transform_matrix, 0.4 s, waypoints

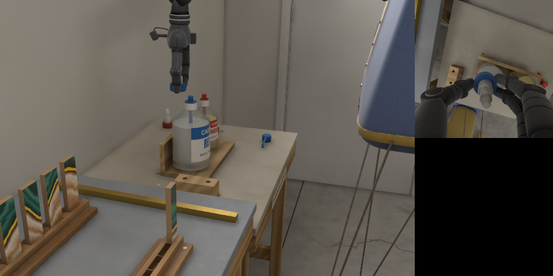R 707 38 297, 3 2 -100, 32 -95 -1, 38, tips 0 -30 176, 15 31 178, -15 30 178. Base. Camera 75 1331 667, 36 -86 -36, -92 -38 0
matrix: 0.946 0.322 0.033 0.707 0.321 -0.947 0.019 0.038 0.038 -0.007 -0.999 0.297; gripper: 0.038; thumb: 0.000 -0.030 0.176; index: 0.015 0.031 0.178; middle: -0.015 0.030 0.178
base: 0.000 0.000 0.000

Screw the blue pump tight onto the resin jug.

matrix: 0.903 0.428 0.024 0.683 0.428 -0.904 0.019 0.004 0.030 -0.007 -1.000 0.294; gripper: 0.024; thumb: 0.000 -0.013 0.171; index: 0.015 0.016 0.174; middle: -0.015 0.016 0.174
